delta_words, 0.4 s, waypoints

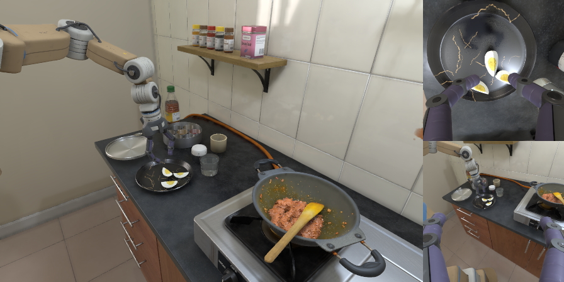R -253 128 165, 29 35 89, 93 13 -35, 126, tips 0 -74 146, 0 74 147. L -167 468 772, 17 99 2, 70 -13 71, 38, tips 0 28 146, 0 -27 147. Camera 557, 0 47 88, 100 -1 0

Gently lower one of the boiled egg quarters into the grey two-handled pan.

R right 1 tipaway 0 L right 10 down 43 near 1 tipnear 1 tipleft 10 close 4t500499500i500503500
